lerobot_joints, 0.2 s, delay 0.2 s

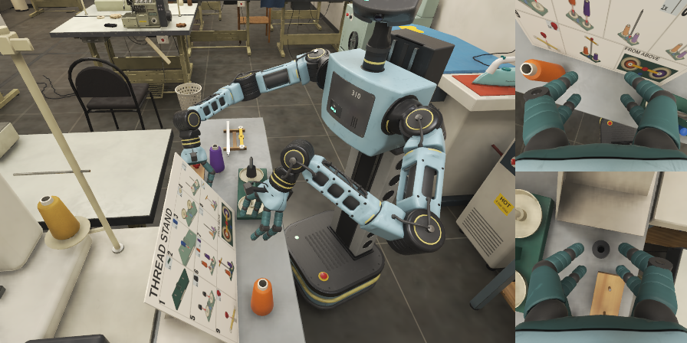R joints 69 28 -69 64 91 -73 38, 600 -96 71, 6 47 -88, 99 -15 -1, 46, tips 19 -31 131, 19 31 131, -19 31 131, -19 -31 131. L joints 51 46 -44 117 50 -96 138, 526 194 157, 47 -3 -88, -5 -100 0, 62, tips 19 39 131, 19 -39 131, -19 -39 131, -19 38 131. Torso joints 622. Base. Camera 725 631 754, -32 -68 -66, -91 42 1
{"right_j1.pos": 69.3, "right_j2.pos": 27.7, "right_j3.pos": -68.9, "right_j4.pos": 63.7, "right_j5.pos": 90.9, "right_j6.pos": -73.4, "right_j7.pos": 38.1, "right_grip.pos": 41, "right_thumb_x.pos": 19.0, "right_thumb_y.pos": -30.6, "right_thumb_z.pos": 131.3, "right_index_x.pos": 18.6, "right_index_y.pos": 31.2, "right_index_z.pos": 131.4, "right_middle_x.pos": -18.6, "right_middle_y.pos": 30.8, "right_middle_z.pos": 130.9, "right_ring_x.pos": -18.6, "right_ring_y.pos": -30.9, "right_ring_z.pos": 131.1, "left_j1.pos": 50.9, "left_j2.pos": 45.9, "left_j3.pos": -44.4, "left_j4.pos": 117.0, "left_j5.pos": 49.6, "left_j6.pos": -96.2, "left_j7.pos": 137.8, "left_grip.pos": 55, "left_thumb_x.pos": 19.0, "left_thumb_y.pos": 39.2, "left_thumb_z.pos": 131.1, "left_index_x.pos": 18.6, "left_index_y.pos": -39.0, "left_index_z.pos": 131.0, "left_middle_x.pos": -18.6, "left_middle_y.pos": -39.0, "left_middle_z.pos": 130.6, "left_ring_x.pos": -18.6, "left_ring_y.pos": 38.4, "left_ring_z.pos": 131.1, "t1.pos": 622.1, "forward.pos": 0.0, "left.pos": 0.0, "turn_left.pos": 0.0}

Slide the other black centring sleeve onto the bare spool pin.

{"right_j1.pos": 69.3, "right_j2.pos": 27.8, "right_j3.pos": -69.0, "right_j4.pos": 63.9, "right_j5.pos": 90.9, "right_j6.pos": -73.5, "right_j7.pos": 38.3, "right_grip.pos": 41, "right_thumb_x.pos": 19.0, "right_thumb_y.pos": -30.7, "right_thumb_z.pos": 131.3, "right_index_x.pos": 18.6, "right_index_y.pos": 31.3, "right_index_z.pos": 131.4, "right_middle_x.pos": -18.6, "right_middle_y.pos": 30.6, "right_middle_z.pos": 130.8, "right_ring_x.pos": -18.6, "right_ring_y.pos": -30.9, "right_ring_z.pos": 131.0, "left_j1.pos": 47.8, "left_j2.pos": 48.8, "left_j3.pos": -44.4, "left_j4.pos": 113.3, "left_j5.pos": 48.4, "left_j6.pos": -89.9, "left_j7.pos": 134.3, "left_grip.pos": 56, "left_thumb_x.pos": 19.0, "left_thumb_y.pos": 39.4, "left_thumb_z.pos": 131.1, "left_index_x.pos": 18.6, "left_index_y.pos": -38.6, "left_index_z.pos": 131.0, "left_middle_x.pos": -18.6, "left_middle_y.pos": -39.4, "left_middle_z.pos": 130.6, "left_ring_x.pos": -18.6, "left_ring_y.pos": 38.8, "left_ring_z.pos": 131.1, "t1.pos": 621.9, "forward.pos": -0.1, "left.pos": 0.0, "turn_left.pos": 0.0}
